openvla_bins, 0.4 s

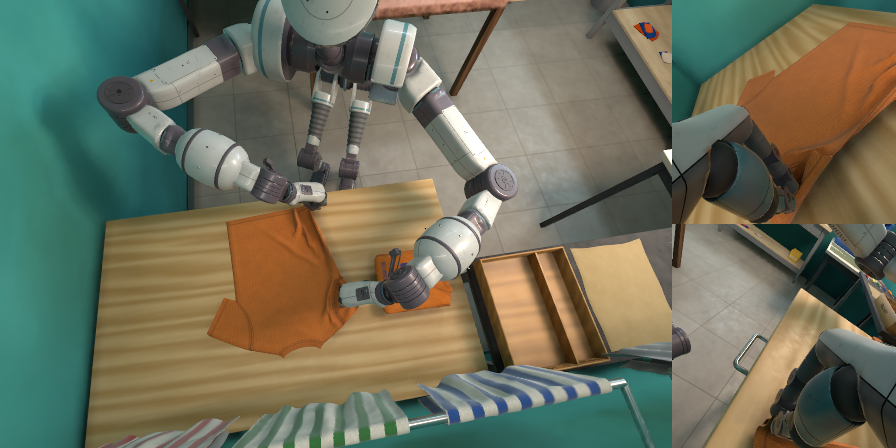R -86 -71 1072, -4 33 94, 99 -15 9, 0, tips 21 48 154, 30 64 155, 7 61 154. L 54 226 954, -2 33 94, 99 -15 8, 0, tips 20 -49 154, 30 -64 155, 4 -59 154. Base. Camera 1814, 3 -33 -94

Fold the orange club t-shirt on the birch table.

128 128 128 128 128 128 1 128 128 128 128 128 128 128 128 128 126 124 128 128 128 128 0 128 128 128 128 128 128 128 128 128 128 128 128
